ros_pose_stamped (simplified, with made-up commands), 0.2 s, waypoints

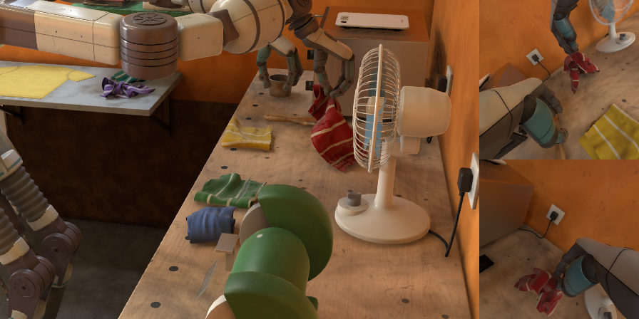R 884 99 1042, 0 0 -100, 100 8 0, 0, tips 21 51 152, 30 70 155, 6 64 153. L 722 262 997, 1 -1 -100, -100 10 -1, 37, tips 21 -29 153, 30 -86 155, 6 -87 154. Base. Camera 956 -1598 1614, -16 89 -42, 98 18 1
right_pose: {position: {x: 0.8842, y: 0.0993, z: 1.0422}, orientation: {x: -0.677, y: -0.736, z: 0.001, w: 0.001}}
right_gripper: {position: 0.0000}
right_thumb: {thumb_x: 0.0210, thumb_y: 0.0513, thumb_z: 0.1520}
right_index: {index_x: 0.0298, index_y: 0.0696, index_z: 0.1548}
right_middle: {middle_x: 0.0057, middle_y: 0.0637, middle_z: 0.1528}
left_pose: {position: {x: 0.7223, y: 0.2621, z: 0.9974}, orientation: {x: 0.672, y: -0.741, z: 0.006, w: 0.002}}
left_gripper: {position: 0.0374}
left_thumb: {thumb_x: 0.0212, thumb_y: -0.0289, thumb_z: 0.1530}
left_index: {index_x: 0.0297, index_y: -0.0864, index_z: 0.1546}
left_middle: {middle_x: 0.0058, middle_y: -0.0871, middle_z: 0.1544}
base: {forward: 0.0000, left: 0.0000, turn_left: 0.000}

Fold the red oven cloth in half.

right_pose: {position: {x: 0.8844, y: 0.0993, z: 1.0421}, orientation: {x: -0.677, y: -0.736, z: 0.001, w: 0.000}}
right_gripper: {position: 0.0004}
right_thumb: {thumb_x: 0.0232, thumb_y: 0.0621, thumb_z: 0.1480}
right_index: {index_x: 0.0291, index_y: 0.0596, index_z: 0.1509}
right_middle: {middle_x: 0.0058, middle_y: 0.0632, middle_z: 0.1526}
left_pose: {position: {x: 0.7222, y: 0.2620, z: 0.9971}, orientation: {x: 0.672, y: -0.741, z: 0.006, w: 0.002}}
left_thumb: {thumb_x: 0.0214, thumb_y: -0.0289, thumb_z: 0.1530}
left_index: {index_x: 0.0297, index_y: -0.0866, index_z: 0.1546}
left_middle: {middle_x: 0.0058, middle_y: -0.0863, middle_z: 0.1541}
base: {forward: 0.0000, left: 0.0001, turn_left: 0.000}
